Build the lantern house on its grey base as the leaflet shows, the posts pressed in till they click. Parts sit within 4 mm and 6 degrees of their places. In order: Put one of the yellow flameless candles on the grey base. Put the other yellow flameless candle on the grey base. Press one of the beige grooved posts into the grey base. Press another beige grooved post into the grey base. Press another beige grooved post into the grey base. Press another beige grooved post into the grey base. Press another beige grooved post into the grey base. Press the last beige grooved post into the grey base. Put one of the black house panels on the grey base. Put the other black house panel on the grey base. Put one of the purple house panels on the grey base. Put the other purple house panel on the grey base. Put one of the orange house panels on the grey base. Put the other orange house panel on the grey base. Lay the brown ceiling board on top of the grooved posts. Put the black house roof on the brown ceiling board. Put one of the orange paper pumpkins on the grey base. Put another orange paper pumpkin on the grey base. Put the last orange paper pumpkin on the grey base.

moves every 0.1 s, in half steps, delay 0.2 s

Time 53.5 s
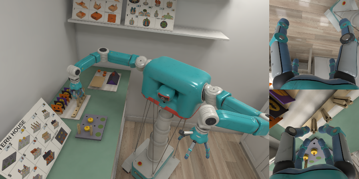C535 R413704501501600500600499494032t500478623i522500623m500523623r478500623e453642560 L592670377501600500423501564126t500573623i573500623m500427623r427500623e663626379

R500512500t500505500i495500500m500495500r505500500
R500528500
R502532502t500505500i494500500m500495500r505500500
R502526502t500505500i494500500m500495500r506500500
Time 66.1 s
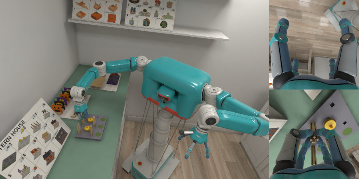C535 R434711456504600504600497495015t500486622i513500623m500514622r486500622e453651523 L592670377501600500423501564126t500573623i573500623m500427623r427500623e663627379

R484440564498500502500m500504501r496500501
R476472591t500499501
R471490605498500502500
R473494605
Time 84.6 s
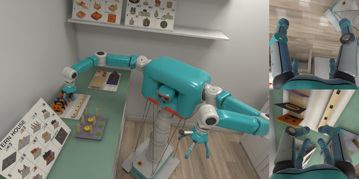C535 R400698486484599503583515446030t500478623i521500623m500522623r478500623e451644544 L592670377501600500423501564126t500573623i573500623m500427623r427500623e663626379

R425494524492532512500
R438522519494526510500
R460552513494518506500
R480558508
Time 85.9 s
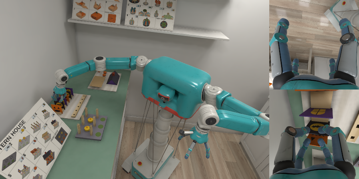C535 R381710492475597501564517425027t500480623i520500623m500520623r480500623e451652535 L592670377501600500423501564126t500573623i573500623m500427623r427500623e663626379

R502514502t500504500i495500500r505500500
R502502502t500504500i495500500m500495500r505500500
Rt500504500i495500500m500495500r505500500
Rt500504500i495500500m500495500r505500500
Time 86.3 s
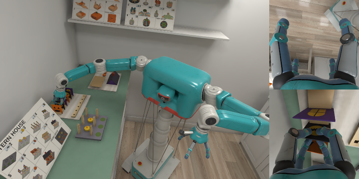C535 R381715491475597502564517425017t500485623i514500623m500515623r485500623e452654534 L592670377501600500423501564126t500573623i573500623m500427623r427500623e663626379

Rt500504500i494500500m500495500r505500500
Rt500504501i494500500m500495500r505500500
Rt500504500i499500499m500495499r502500499
Rt500505500m500499500r501500499
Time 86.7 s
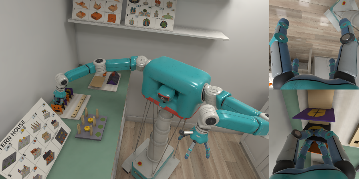C535 R381715491475597501564517425007t500490623i509500624m500510624r490500624e452654534 L592670377501600500423501564126t500573623i573500623m500427623r427500623e663626379

Rt500503498i492500496m500494497r507500497
R500496502t500508495i484500492m500487493r515500493
R500480502t500512492i478500487m500480487r521500487
R502460500t500513491i478500486m500479486r521500486
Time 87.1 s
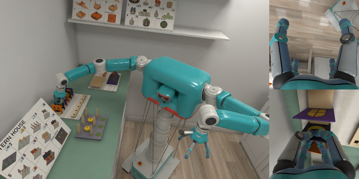C535 R381715491475597502564518425003t500492623i508500624m500508624r491500624e452654534 L592670377501600500423501564126t500573623i573500623m500427623r427500623e663626379

R502434500500498500500t500512492m500480487r520500487
R506418498500496500500
R516412488502488498500i479500487
R529420477504478496500
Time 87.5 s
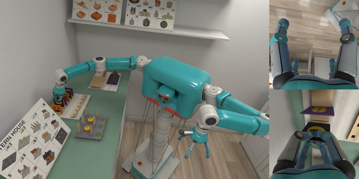C535 R381703491475597501565518426001t500493622i507500623m500507623r493500623e451648536 L592670377501600500423501564126t500573623i573500623m500427623r427500623e663626379

R537442467504468494500
R541466465506464492500
R543478463506464492500
R545482461504464494500
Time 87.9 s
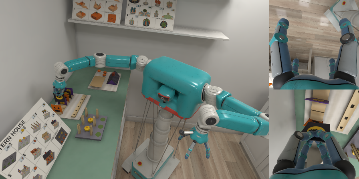C535 R389691484479598500580517442001t500493622i507500624m500507623r493500623e451642536 L592670377501600500423501564126t500573623i573500623m500427623r427500623e663626379

R545482461502464494500
R543480463502464494500
R543480463502464494500
R543480463502462494500
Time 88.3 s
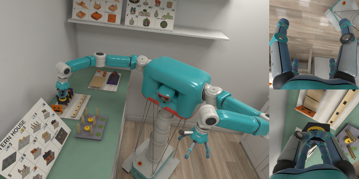C535 R398687476484599497593514466001t500493622i507500624m500507623r493500623e451641534 L592670377501600500423501564126t500573623i573500623m500427623r427500623e663626379

R543482463502462494500
R543480463502464494500
R545480463502464496500
R545482463500464496500
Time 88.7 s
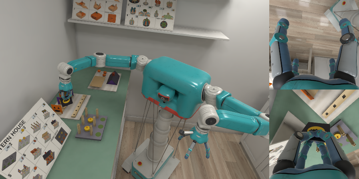C535 R407684467490599495599510493001t500493622i507500624m500507623r493500623e451639531 L592670377501600500423501564126t500573623i573500623m500427623r427500623e663626379

R543482463500462496500
R541480465498462496500
R543480463498464494500
R545480463498464496500
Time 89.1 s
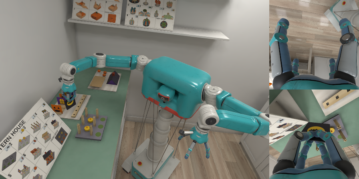C535 R416680459494600493598507521001t500493622i507500624m500507623r493500623e452638527 L592670377501600500423501564126t500573623i573500623m500427623r427500623e663626379

R543480463498464496500
R543482463498464496500
R543482463496464496500
R543488465496464498500
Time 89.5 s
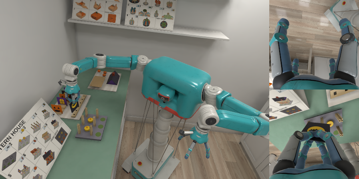C535 R426677451500600491589504546001t500493622i507500624m500507623r493500623e453638521 L592670377501600500423501564126t500573623i573500623m500427623r427500623e663626379

R535518471496470498500
R525548477498478498500
R514556490498488498500
R506544498
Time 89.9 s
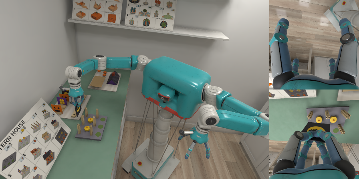C535 R433681444504599489576504564001t500493622i507500624m500507623r493500623e454640517 L592670377501600500423501564126t500573623i573500623m500427623r427500623e663626379

R502524502
hold
hold
R500496502
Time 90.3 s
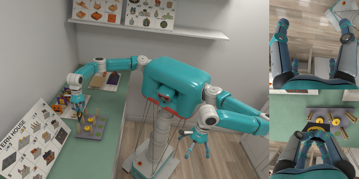C535 R434687443505599488575504566001t500493622i507500624m500507623r493500623e454643518 L592670377501600500423501564126t500573623i573500623m500427623r427500623e663626379

hold
hold
R500496502
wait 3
R498502502504498502500
R498508500508496504500
R500512500
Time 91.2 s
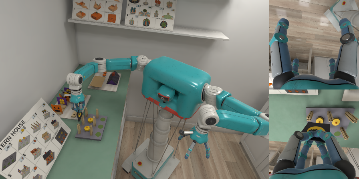C535 R434688444504599489575504566001t500493622i507500624m500507623r493500623e454643518 L592670377501600500423501564126t500573623i573500623m500427623r427500623e663626379

R502514500
R500512502
R500510502498500500500
R500506504496500502500
